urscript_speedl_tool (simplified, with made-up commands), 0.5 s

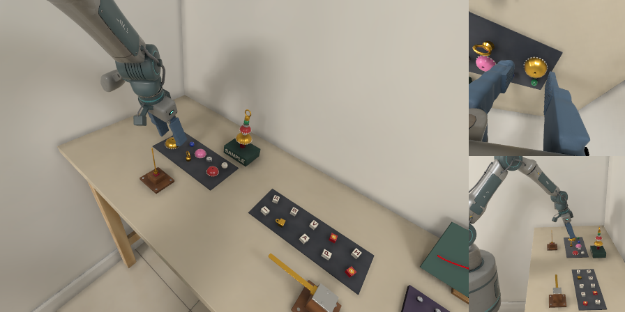R -165 456 600, 8 95 29, -84 -9 54, 56. Camera 503, 7 66 74, 99 -10 0

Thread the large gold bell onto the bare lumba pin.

speedl(in_tool([-0.005, 0.001, 0.027, 0.00, 0.00, 0.00]), a=5)
rq_move(110)
